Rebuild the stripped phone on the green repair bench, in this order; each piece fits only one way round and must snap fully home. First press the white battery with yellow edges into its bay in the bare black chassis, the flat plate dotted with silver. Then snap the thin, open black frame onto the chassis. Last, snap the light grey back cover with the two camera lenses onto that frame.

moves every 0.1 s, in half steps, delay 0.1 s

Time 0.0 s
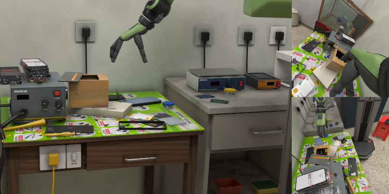C514 R489579694500600500400500497096t515488623i521606624m504606625r487607622e553471712

hold
Rm500498500
Ri498500500m500481499r500489501
Ri496500500m500456485r500458494
Ri495500500m502444462r502436467
Ri496500500m502457456r503447447
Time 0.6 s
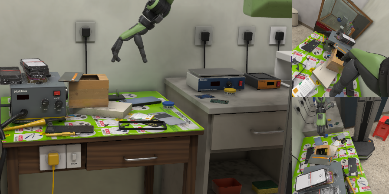C514 R489579694500600500400500497087t515488623i518605624m504574619r487580621e553471712

Rm502480467r502475456
Rr501495477
Rm500498493r500499493
Rt500501500i500497501m500500495r500500495
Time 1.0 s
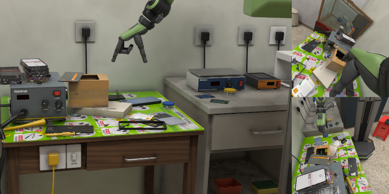C514 R489579694500600500400500497071t515488623i515605624m506543578r490539571e553471712

R503496492500492502500t500509501i500486501r500501496
R507492481501478504500t500512501i500484501
R512488476499468506500t500515501i500487500
R513488474496466510500t500505501i500498501
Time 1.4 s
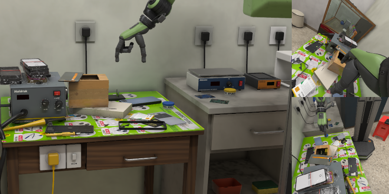C514 R490577692498600500401498486054t515497624i515591625m506543574r490540566e556472713

R510490475494466511500t500510501i500493501m500500498r500500498
R510490479492468511500t500501500i500498500m501500500r500500499
R510490479492468509500t500506500i500494500
R510490477493466505500t500507500i500493500m500500498r500501498
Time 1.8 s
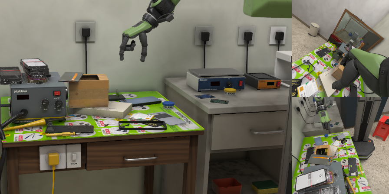C514 R492575687492600495407490465044t515506625i516585626m506543573r490540565e565477717

R510488475495464503500t500499500i500501500m500500501r500500501
R511486473499464504500t500499499i500504499
R511486470501466506500m500500502
R513486470501466506500
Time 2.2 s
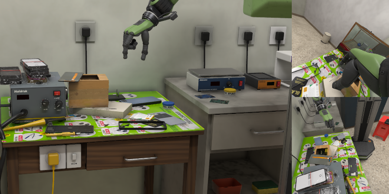C514 R495573681489599490422485440043t515507625i515586625m507543574r490540566e566477717

R513486470503466505500
R513486470506466501500
R512488468506466501500
R511488470506464501500
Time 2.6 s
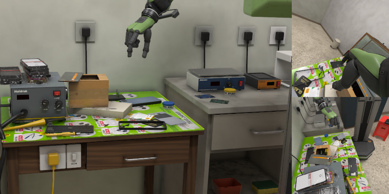C514 R497570674489599490440486421043t515507624i515587625m506543574r490540566e562474715

R511486470506464503500
R511484470505466505500
R513486470505466507500
R513488470504466511500
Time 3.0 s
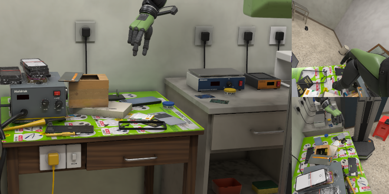C514 R500567668489599491463488408043t515507624i515587625m506543574r490540566e556468712

R513488472502468513500
R513486472502468513500
R513486472502468514500
R513486470499468516500
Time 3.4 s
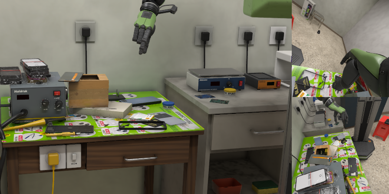C514 R502564661482598490488488401043t515507624i515587625m506543574r490540566e553465710

R515486472499470518500
R515488472499470518500
R512490476499472516500
R510490477500476514500
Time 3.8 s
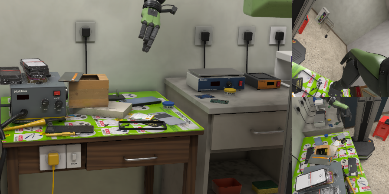C514 R505561655472595484513487402043t515507624i515587625m506543574r490540566e552463709

R507492485498484510500
R503498492499492506500
R502500498
hold
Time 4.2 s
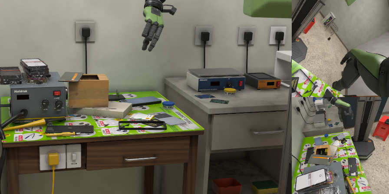C514 R506560652467593481523488403044t515507624i515587625m506543574r490540566e552462709

hold
R500502500
R500510500e500510500
R500520500e500520500
R498530500e500530500
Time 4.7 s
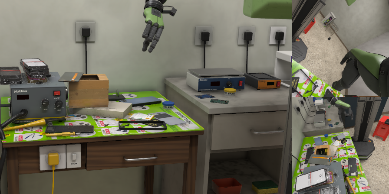C514 R506562652467593481523488403044t515507624i515587625m506543574r490540566e552463709

R498538500e500538500
R498546500e500544500
R500554498e500548502
R500556498e500548502
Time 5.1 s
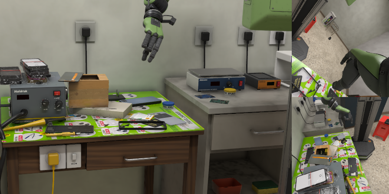C514 R506569653467593481523488403044t515507624i515587625m506543574r490540566e552471709

R498552498e500546500
R496546497e500544500
R496548497e500544500
R496548497e500544500
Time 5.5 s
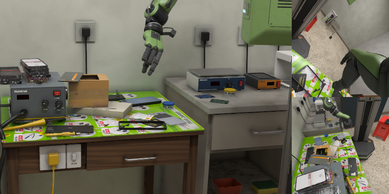C514 R506580653467593481523489403044t515507624i515587625m506543574r490540566e552482709

R496548497e500544500
R496546497e500544500
R496546497e500544500
R496550497e500546500
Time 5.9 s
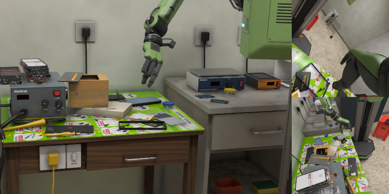C514 R506591653467593481523489403044t515507624i515587625m506543574r490540566e552492709

R496548497e500544500
R496546497e500544500
R496546497e500544500
R496548497e500546500
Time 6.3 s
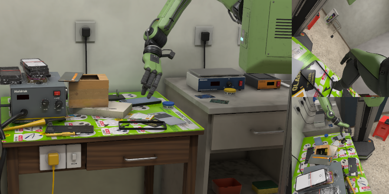C514 R506601653467593481523489403044t515507624i515587625m506543574r490540566e552502709

R498550498e500546500
R498548498e500544500
R496546497e500544500
R496542497e500542500
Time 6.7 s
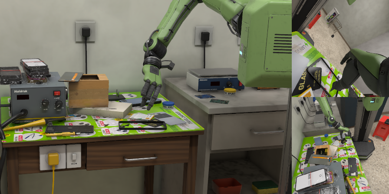C514 R506610653467593481523489403044t515507624i515587625m506543574r490540566e552512709

R496534497e500538498
R498524500e500526498
R500512500e500514500
hold
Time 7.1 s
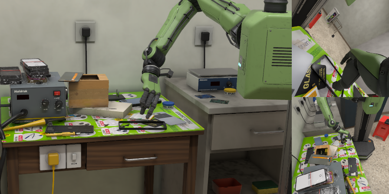C514 R506618653468593481523488403044t515507624i515587625m506543574r490540566e552520709

hold
hold
hold
R502520498502506513500
R504538499504512523500
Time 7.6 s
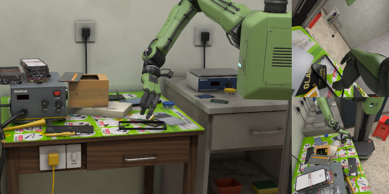C514 R506618652468593481523488403044t515507624i515587625m506543574r490540566e552520709

R506538499506516525500
R506528499506516523500
R505518497509514520500
R503512496509512516500
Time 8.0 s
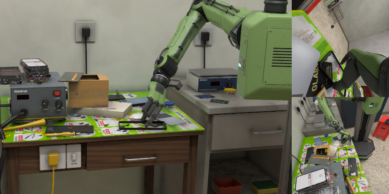C514 R506625653449585490513496401044t514506624i515587625m506543574r490540566e560530714

R500508498507508509500
Rt502500501i500499501
R499504504t503501501
hold
Rt504502501i501497501
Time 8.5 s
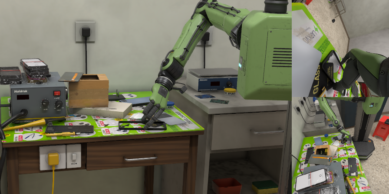C514 R507626652443582495509500400046t513505624i514589625m506543574r490540566e564534716

Rt503504500i501496500
Rt503508500i502492500m500500498r500500498
Rm500500497r500500497
Rm500500497
Rm500500497r500501498
Ri501492501r500501498
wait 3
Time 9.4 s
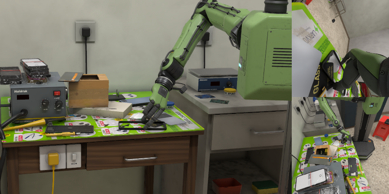C514 R506626652443582495509500400045t513506624i514589625m506544570r490541562e564534716

hold
R497496504493490495500
R495490507489480494500
R492482509491472494500
R497478508492468497500t501507500i501493500m500500499
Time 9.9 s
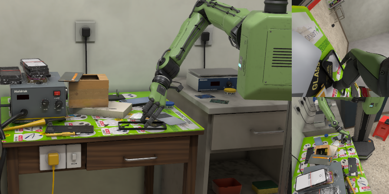C514 R506625653446583486518495402040t515509624i515585626m506544570r490541561e563532716

R505482505496466499500t501508500i501492499r500500499
R513492504498464502500t500509499i500491499m500500498
R518496503500466502500t499500500i500499500m500500505r500499505
R512498502500478500500t499499500
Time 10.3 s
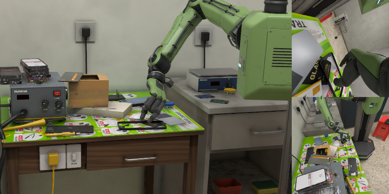C514 R507622653451583472540492409027t516517624i516576625m506544569r490541561e557527713

hold
hold
R496500499495510505500t500498500i499502500
R492502499490520508500t500490500i499510500
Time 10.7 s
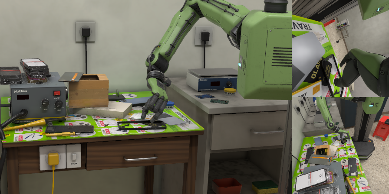C514 R509622653454582467548492413029t515516624i516577626m506544574r490540566e554525711

R492502499490524508500t501482500i500518500
R494502497493520507500t500483500i500517500
R496500497495512505500
R498500500t500495500
